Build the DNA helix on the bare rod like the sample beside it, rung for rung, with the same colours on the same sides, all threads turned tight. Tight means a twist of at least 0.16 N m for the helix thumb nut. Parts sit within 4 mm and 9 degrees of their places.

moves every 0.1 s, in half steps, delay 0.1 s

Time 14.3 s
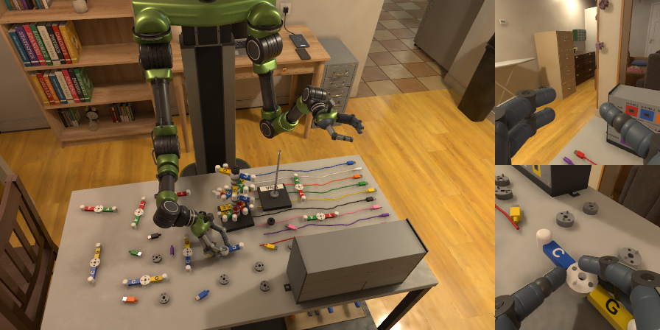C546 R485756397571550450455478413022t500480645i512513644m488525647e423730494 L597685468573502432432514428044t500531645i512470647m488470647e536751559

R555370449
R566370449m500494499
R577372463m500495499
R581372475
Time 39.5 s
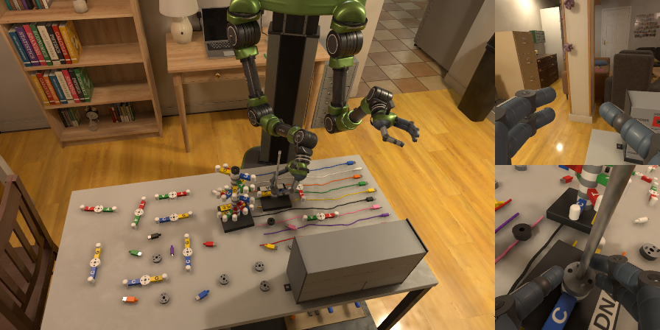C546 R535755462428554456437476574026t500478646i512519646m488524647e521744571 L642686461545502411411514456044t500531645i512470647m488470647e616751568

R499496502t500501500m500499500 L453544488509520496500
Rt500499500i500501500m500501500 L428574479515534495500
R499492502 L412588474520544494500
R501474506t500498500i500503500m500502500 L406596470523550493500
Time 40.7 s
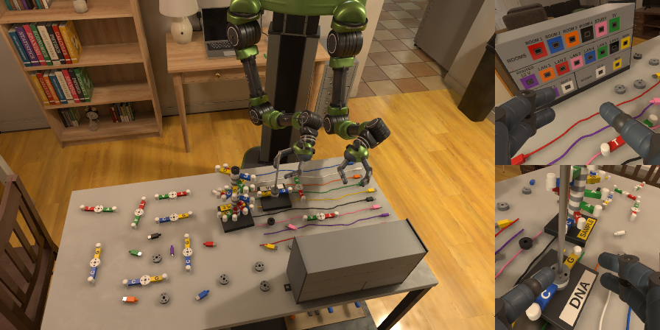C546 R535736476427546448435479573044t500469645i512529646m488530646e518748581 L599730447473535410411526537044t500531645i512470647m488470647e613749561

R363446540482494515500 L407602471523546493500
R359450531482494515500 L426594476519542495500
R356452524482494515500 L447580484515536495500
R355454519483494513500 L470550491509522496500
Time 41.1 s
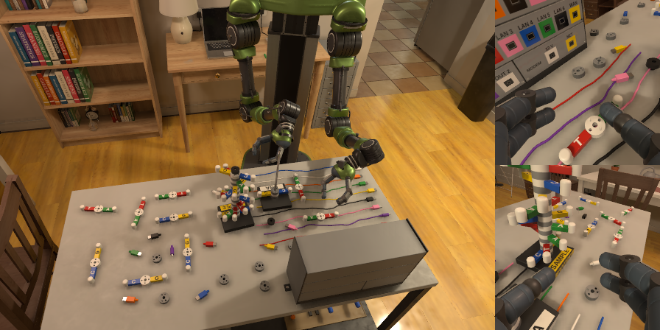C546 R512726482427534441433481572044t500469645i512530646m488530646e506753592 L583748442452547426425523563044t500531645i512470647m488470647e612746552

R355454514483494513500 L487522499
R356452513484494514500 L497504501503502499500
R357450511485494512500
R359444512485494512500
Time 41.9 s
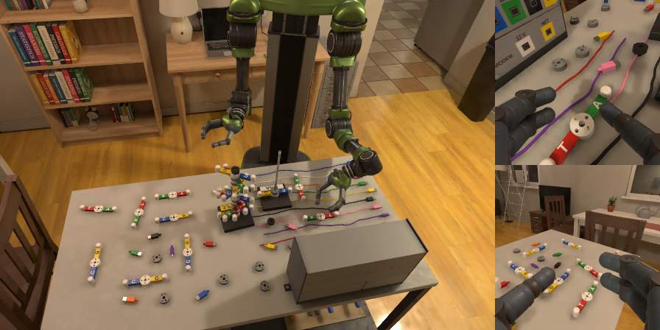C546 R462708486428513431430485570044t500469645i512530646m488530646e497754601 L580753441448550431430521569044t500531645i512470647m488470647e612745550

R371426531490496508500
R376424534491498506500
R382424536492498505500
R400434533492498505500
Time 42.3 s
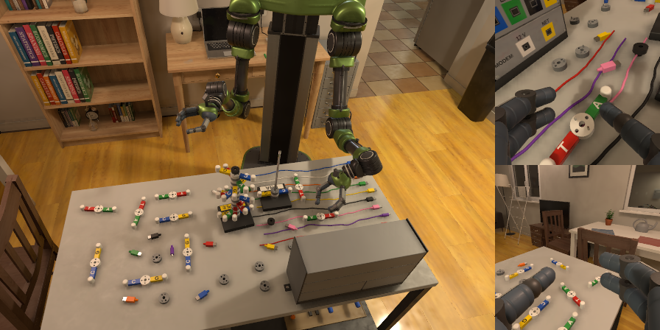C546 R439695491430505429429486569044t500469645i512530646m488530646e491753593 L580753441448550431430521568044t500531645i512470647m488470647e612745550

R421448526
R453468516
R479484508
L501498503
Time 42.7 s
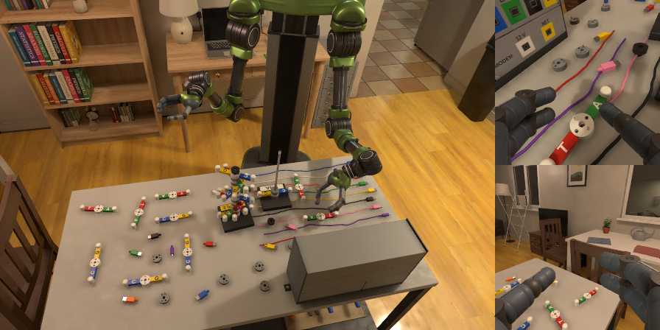C546 R427686495430502428429486569044t500469645i512530646m488530646e484751588 L580752441448550431430521568044t500531645i512470647m488470647e612745550

hold
hold
hold
L494524494
L490550489
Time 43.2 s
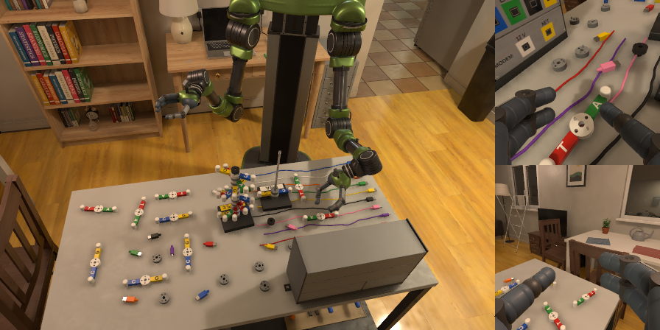C546 R426686495430502428429486569044t500469645i512530646m488530646e484751589 L580753441448550431430521568044t500531645i512470647m488470647e612745550

L490564489
L494560494
L498546499
L501534503
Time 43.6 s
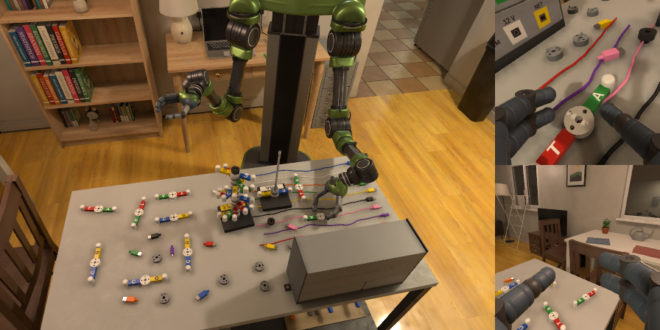C546 R426686495430502428429486569044t500469645i512530646m488530646e484751589 L579764439448550431430521568044t500531645i512470647m488470647e612745551

L501518503
R501498503
hold
hold
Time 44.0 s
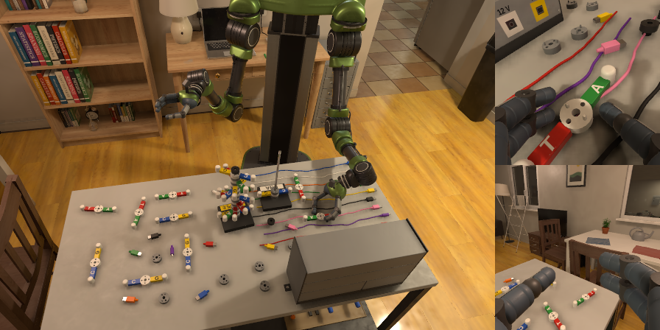C546 R426686495430502429429486569044t500469645i512530646m488530646e484751589 L578766439447550431430521568044t500531645i512470647m488470647e612745551

L502502501t500501501
L502500501t500497501i500504500m500504500
Lt500496501i500505500m500505500
L500500500499500497500t500495500i500505500m500505500
Lt500494500i500505500m500505500
Lt500498500i500501500m500501500
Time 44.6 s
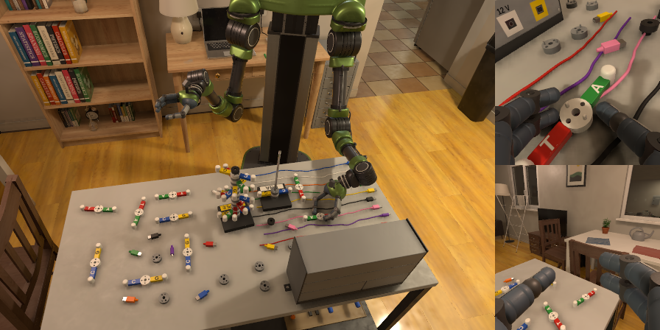C546 R426686495430502429429486569044t500469645i512530646m488530646e484751589 L578766439448550431430522569034t500526646i512475647m488475647e611745551

Lt500491497i500507498m500507498
Lt500482493i500514496m500514496
Lt500482493m500514496
L502496501t500492498i500504499m500510498
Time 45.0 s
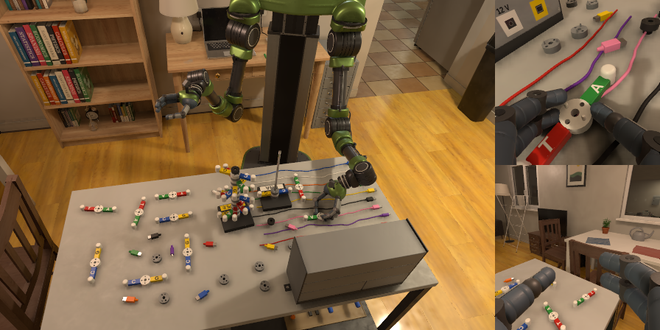C546 R426686495430502428429486569044t500469645i512530646m488530646e484751588 L578766439448550431431522568021t500519643i512487644m488475647e611745551

L501486503t500497500i500498501
L501468503t500499501i500495502m500509498
L500442504500496500500t500499500i500495501m500510497
L496416507500492500500t500499500i500496501m500507498
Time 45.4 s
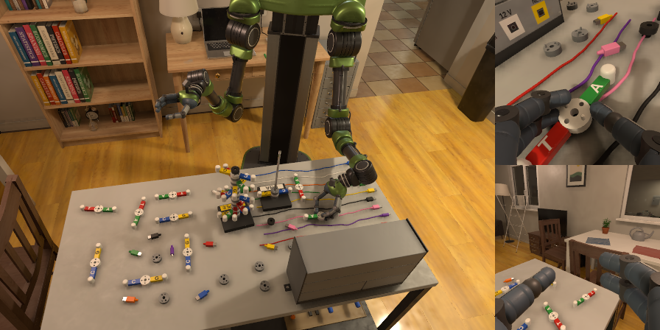C546 R426686495430502429429486569044t500469645i512530646m488530646e484751589 L579762439448550431430522568025t500522645i512484645m488476647e611745551

L487390520500484500500i500497501m500505499
L478370536499478502500i500498501
L471360548499474502500t500496499m500506498
L465358554499472502500t500497499
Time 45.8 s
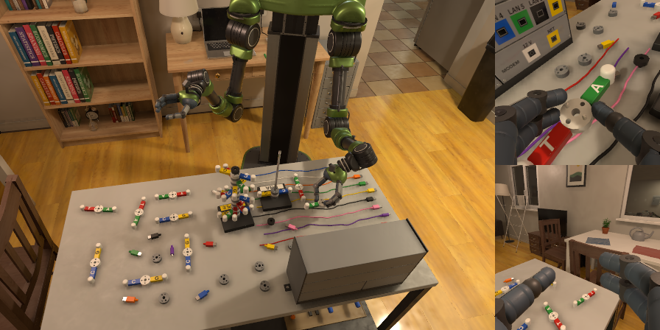C546 R426686495430502429429486569044t500469645i512530646m488530646e484751589 L576741444457550425423522559027t500523645i512481646m488476647e609746553

L461358556500472500500t500496499i500501500
L458360557500472500500t500495499i500502500m500507499
L455360554500472500500t500493498i500503499m500508498
L452364555499472502500t500492498i500503499
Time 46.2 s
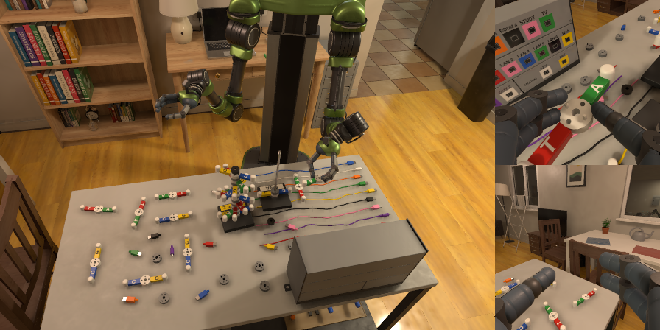C546 R426686495430502429429486569044t500469645i512530646m488530646e484751589 L569717453470550419414522545025t500522645i512482646m488477647e605745551

L445366555499470502500t500493498
L438372558499468502500
L420390566500468500500t500496499i500499500m500508498
L406414574500468500500t500498500i500498501m500506499
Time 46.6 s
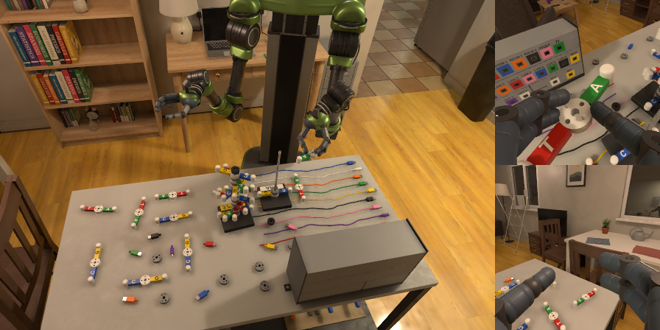C546 R426686495430502429429486569044t500469645i512530646m488530646e484751589 L558694463486550415407522528024t500521645i512484645m488476647e593740542

L390458580500472500500t500499500i500497501m500505499
L387496581499476502500
L401524573499482502500
L424532559500488500500
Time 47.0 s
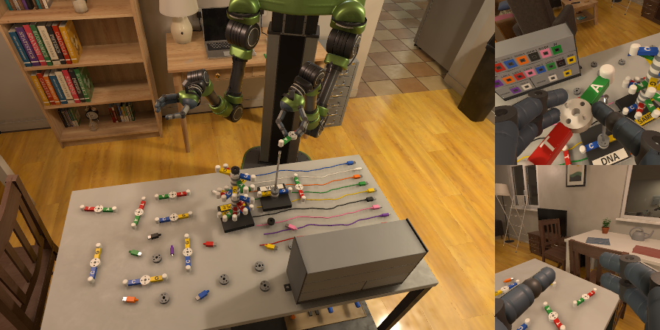C546 R426686495430502429429486569044t500469645i512530646m488530646e484751589 L539691476499550413403522514027t500523646i512482646m488477647e577739549

L455522536i500499500
L481512516500498500500
hold
hold
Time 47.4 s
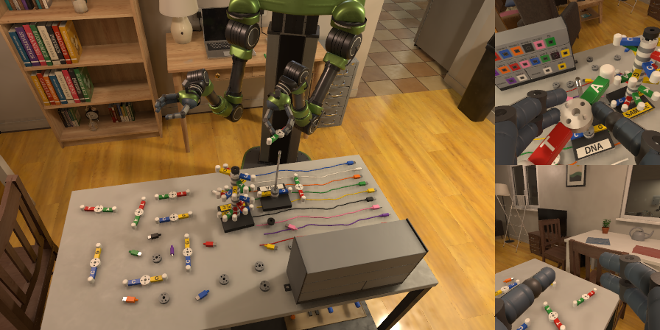C546 R426686495430502429429486569044t500469645i512530646m488530646e484751589 L533694480502550413403522511027t500523646i512481646m488477647e574740554

hold
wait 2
L504498500
hold
L504498500
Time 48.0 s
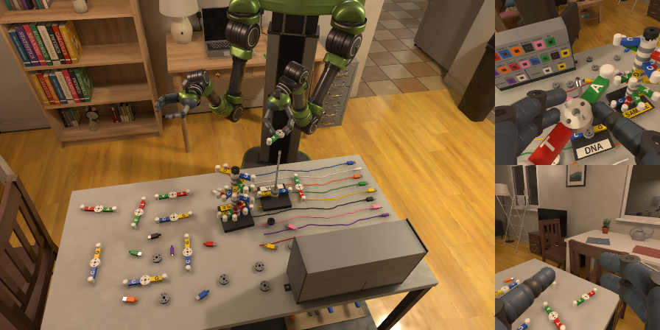C546 R426686495430502429429486569044t500469645i512530646m488530646e484751589 L534694480501550413403522511027t500523646i512481646m488477647e574740554

hold
L503498502
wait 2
L502500471
L499502441500502500500
L499504417
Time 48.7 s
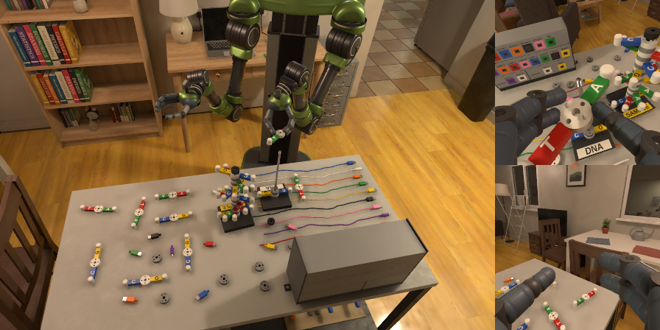C546 R426686495430502429429486569044t500469645i512530646m488530646e484751589 L534694478501550413403522511027t500523646i512481646m488477647e575739552

L498506419500504500500
L499502436
L501500461
L502504482
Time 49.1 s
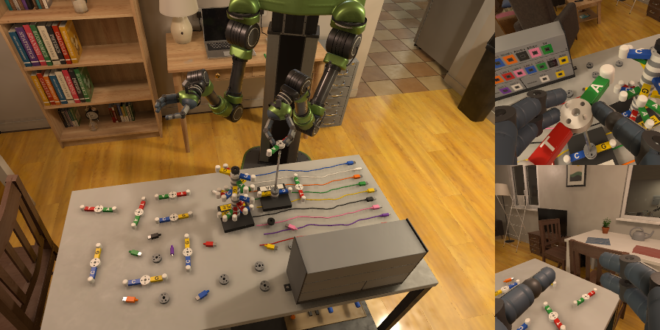C546 R426686495430502428429486569044t500469645i512530646m488530646e484751589 L533695464500550414403522513027t500523646i512481646m488477647e576737546

L500506496499502502500
L502510501
L502510501
L503510502
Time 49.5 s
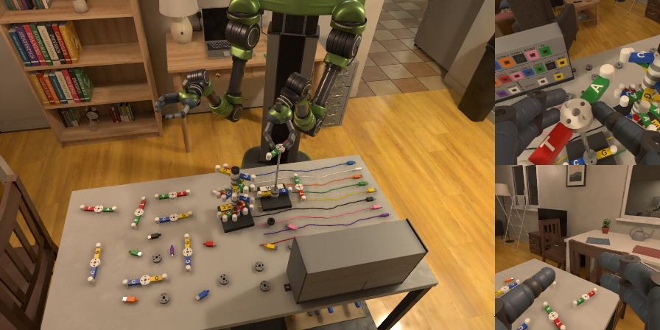C546 R426686495430502429429486569044t500469645i512530646m488530646e484751589 L533696463499550413403521513027t500523646i512481646m488477647e577737547

L503508502
L503506502
L502504501
hold
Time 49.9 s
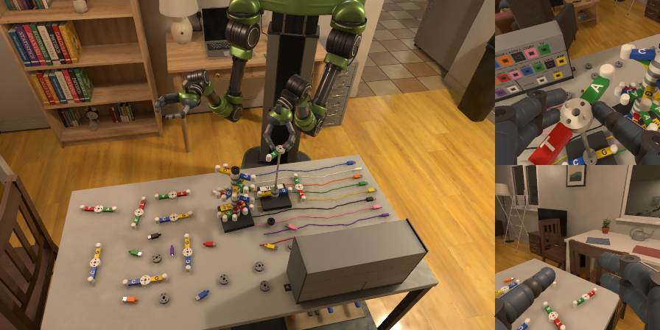C546 R426686495430502429429486569044t500469645i512530646m488530646e484751589 L533698463499550413403521514027t500523646i512481646m488477647e578738548

hold
hold
L502522504
L502548504
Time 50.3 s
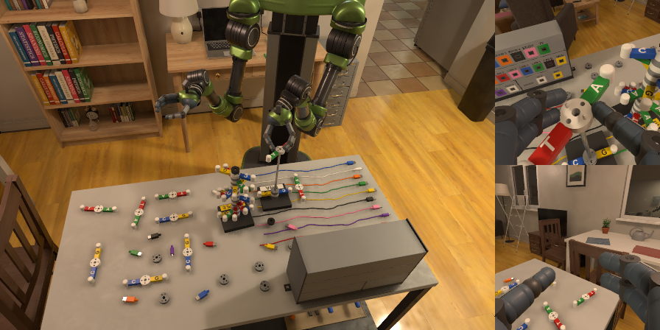C546 R426686495430502429429486569044t500469645i512530646m488530646e484751589 L533698463499550413403521513027t500523646i512481646m488477647e578739548

L502582504
L502600501
L502612501
L503616502498500499500
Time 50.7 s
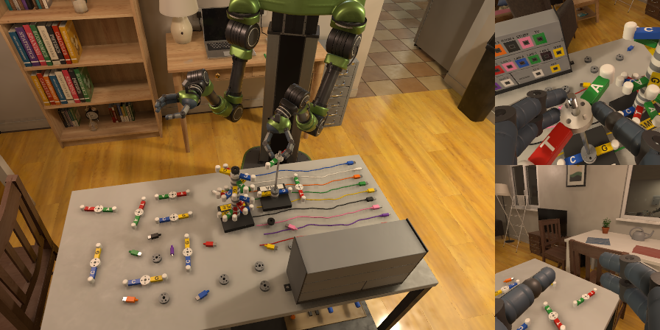C546 R426686495430502428429486569044t500469645i512530646m488530646e484751589 L533712463499550413403521513027t500523646i512481646m488477647e584745558

L503618502
L503616502
L502614501
L502608501
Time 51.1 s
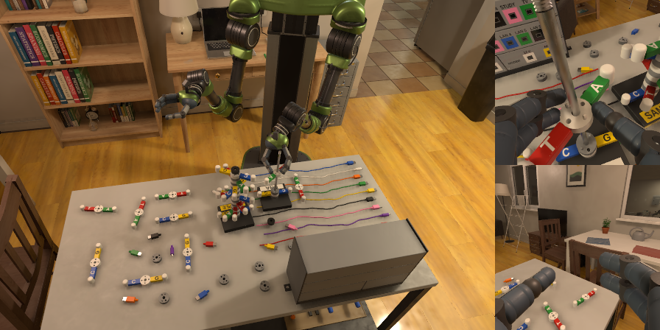C546 R426686495430502428429486569044t500469645i512530646m488530646e484751588 L533733463500550413403522513027t500523646i512481646m488477647e592750569

L501588503
L502564504
L502540504
L503528502
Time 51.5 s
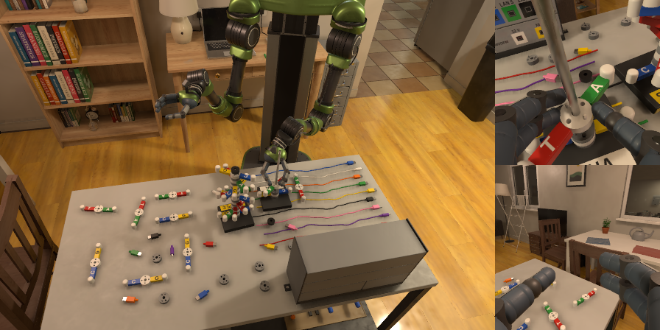C546 R426686495430502429429486569044t500469645i512530646m488530646e484751588 L533748463499550413403522513027t500523646i512481646m488477647e596752574

L502520501
L502516501
L502510501
hold
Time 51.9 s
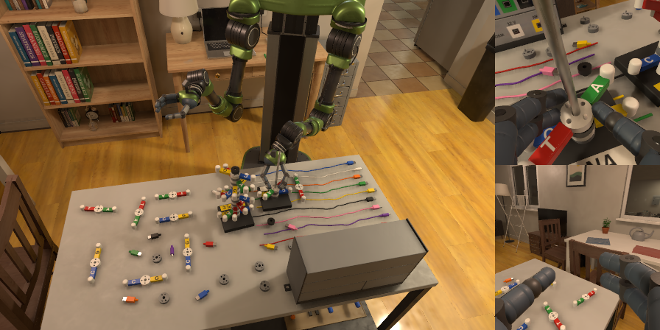C546 R426686495430502429429486569044t500469645i512530646m488530646e484751588 L533752463499550413403522513027t500523646i512481646m488477647e596752575

hold
Lm500504499
Lt500499500m500501500
Lt500501500i500499500m500499500
Lt500502500i500497500m500498500
Lt500504500i500496500m500497500
Lt500505500i500495500m500495500
Lt500505500i500494501m500497500
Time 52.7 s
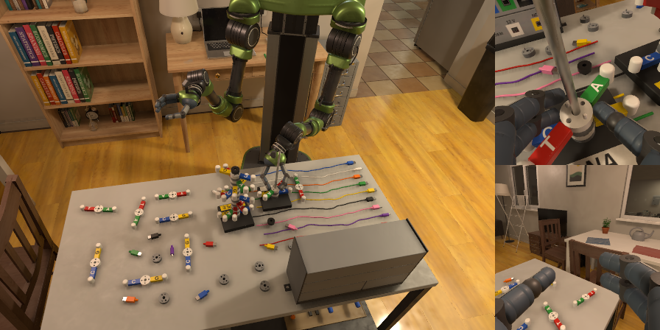C546 R426686495430502429429486569044t500469645i512530646m488530646e484751588 L533752463499550413403522513033t500526646i512478646m488474647e596752575

hold
Li500496501
Li500498500
L501494503t500501500i500497500m500498500
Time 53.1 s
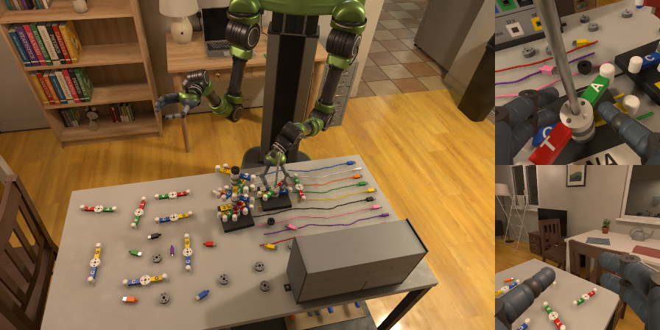C546 R426686495430502429429486569044t500469645i512530646m488530646e484751588 L533752463499550413403522513041t500530646i512472647m488472647e596752575

L501478506
L502458513
L503446537
L509448557500502500500
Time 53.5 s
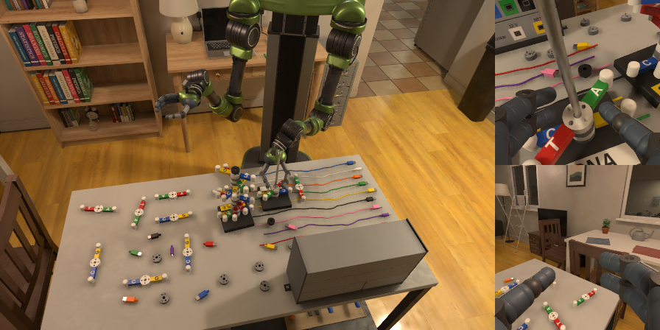C546 R426686495430502429429486569044t500469645i512530646m488530646e484751588 L533747465499550413403522513043t500531646i512470647m488470647e596752575

L537456555500514500500
L568464530500526500500
L592478479502536501500
L598490436500540500500
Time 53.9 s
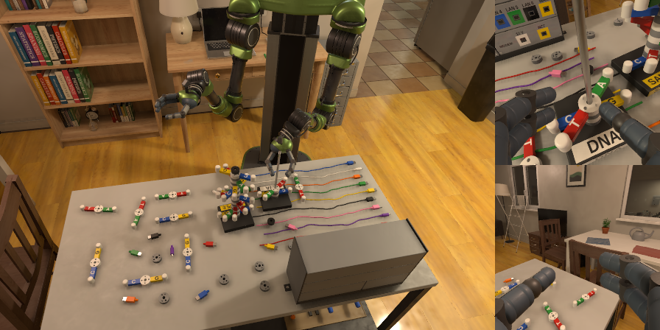C546 R426686495430502428429486569044t500469645i512530646m488530646e484751589 L542740471488550414406522525043t500531646i512470647m488470647e601753579

L578502395500538500500
L553510375500536500500
L525516363500530500500
L506520360500526500500
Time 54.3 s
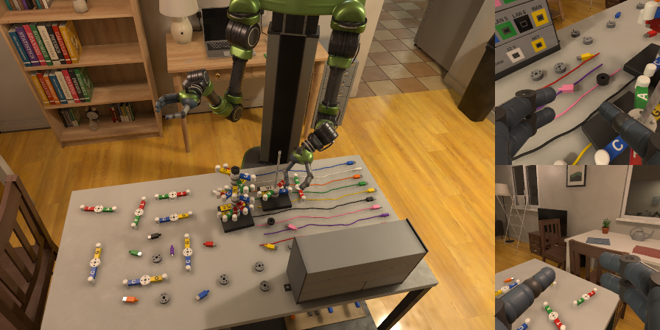C546 R426686495430502428429486569044t500469645i512530646m488530646e484751588 L552742451470550419414522546044t500531646i512470647m488470647e601750563

L494522360500522500500
L489524362500518500500
L488526363500516500500
L490528367500514500500
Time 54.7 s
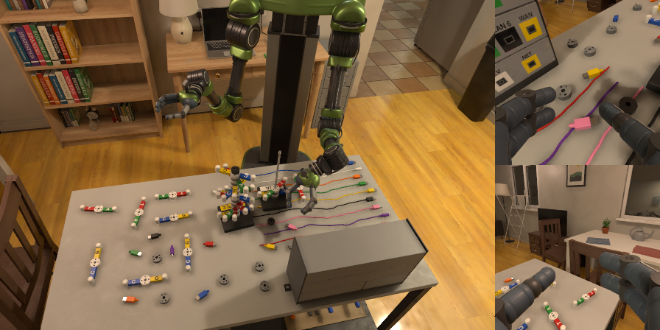C546 R426686495430502428429486569044t500469645i512530646m488530646e484751589 L551746426460550423420522556044t500531646i512470647m488470647e600739541

L493532385500514500500
L497534414498512499500
L500526451
hold
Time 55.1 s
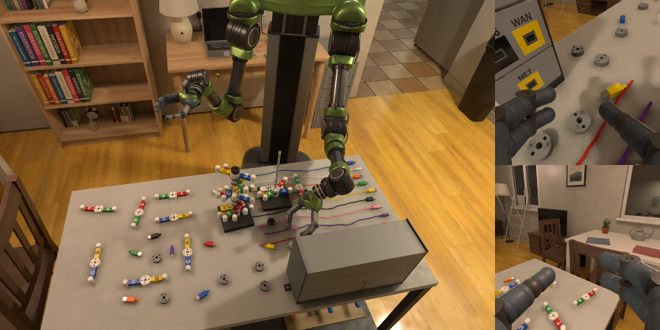C546 R426686495430502428429486569044t500469645i512530646m488530646e484751589 L550752409454550427425522562044t500531646i512470647m488470647e599727525

hold
hold
L499500502
hold
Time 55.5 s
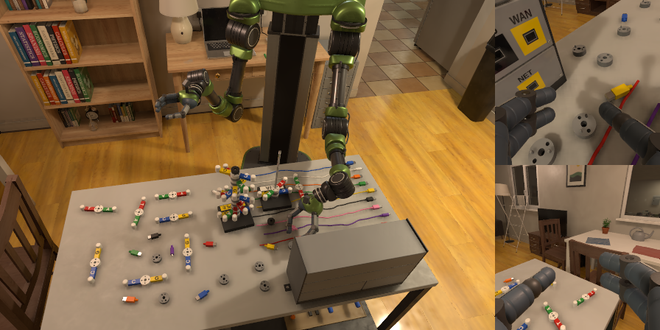C546 R426686495430502429429486569044t500469645i512530646m488530646e484751589 L550752408454550426425522562044t500531646i512470647m488470647e599726524

hold
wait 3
L499498502
hold
hold
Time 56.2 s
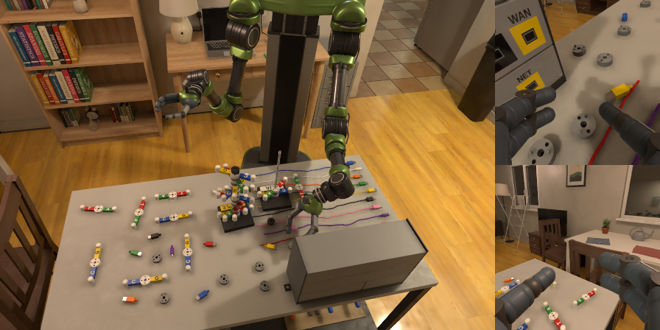C546 R426686495430502429429486569044t500469645i512530646m488530646e484751589 L549753408454550426425522562044t500531646i512470647m488470647e599726524

hold
L495522497
L491548492
L491562492
L496558495
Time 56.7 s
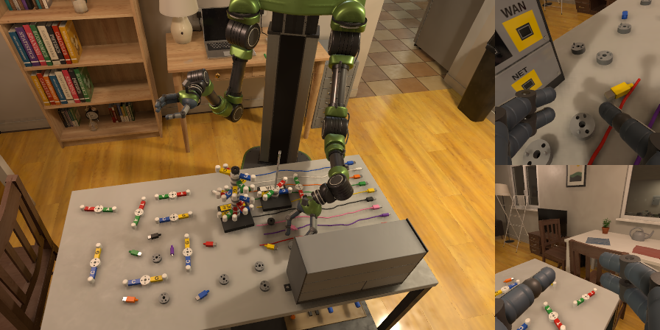C546 R426686495430502429429486569044t500469645i512530646m488530646e484751589 L548758407454550426425522562044t500531646i512470647m488470647e598725523

L498542499
L501530503t500495500i500504500m500505500
L501516503t500494500i500505500m500506500
Lt500494500i500505500
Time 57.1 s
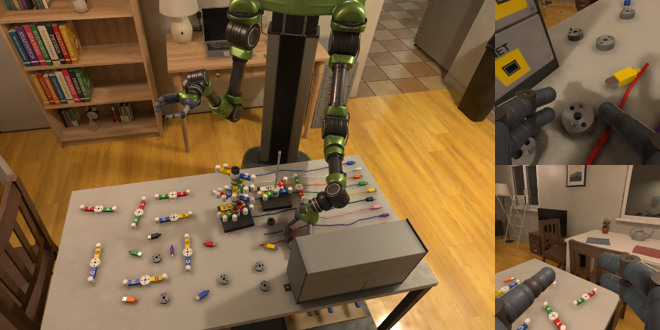C546 R426686495430502428429486569044t500469645i512530646m488530646e484751589 L548765406454550426425522562040t500528646i512472647m488472647e598724522

Lt500495500i500505500m500505500
Lt500496499i500503499m500503499
Lt500489496i500508497m500509497
L501496503t500483493i500512496m500514495
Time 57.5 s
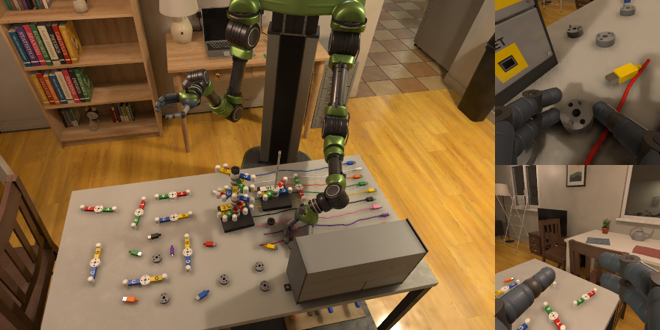C546 R426686495430502429429486569044t500469645i512530646m488530646e484751589 L548766406454550426425522562029t500523646i512477646m488476647e598724522

L501484503t500485494
L501470503t500488496i500506499m500516496
L501442506t500491497i500502500
L503416511t500493499i500499501m500514497
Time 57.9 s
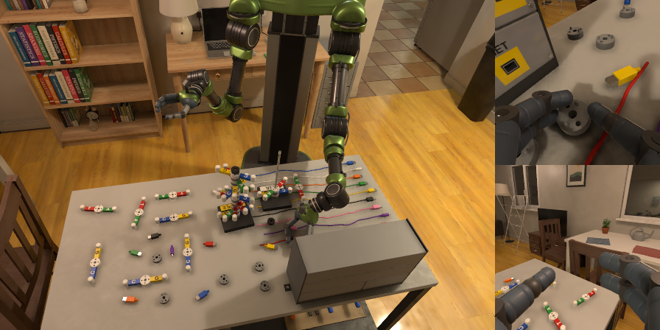C546 R426686495430502429429486569044t500469645i512530646m488530646e484751589 L548763406454550426425522562020t500518643i512488643m488474647e598724522

L508390526t500495499i500498501m500513496
L515374544502498501500t500496499i500496501m500512497
L522368563500496500500t500497499i500496501m500510497
L527366575500492500500t500499500i500495501m500508498
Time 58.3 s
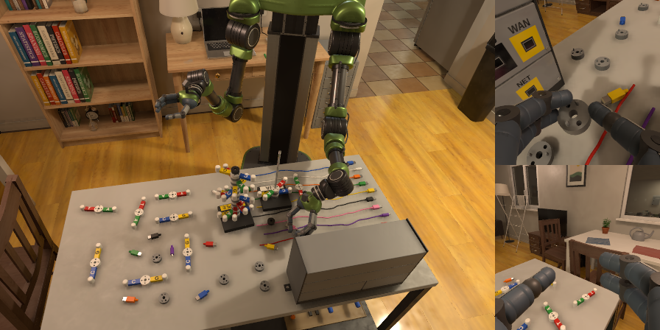C546 R426686495430502429429486569044t500469645i512530646m488530646e484751589 L549744411455550426424522562022t500520644i512485644m488475647e599729527

L531370580500490500500i500496501
L534372582500488500500t500496499i500499500m500510497
L535374585499484502500t500494498i500501500m500511497
L531376587499478502500t500493498i500502500
